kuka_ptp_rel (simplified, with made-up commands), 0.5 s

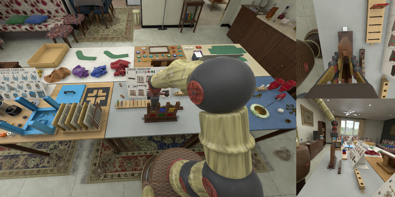R joints -20 1 35 104 1 41 -75, 437 159 188, 0 0 -100, 100 6 0, 15. Torso joints 230. Base. Camera 2 196 915, 58 0 -81, 1 -100 0

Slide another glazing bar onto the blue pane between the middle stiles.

GRIP(28.0)
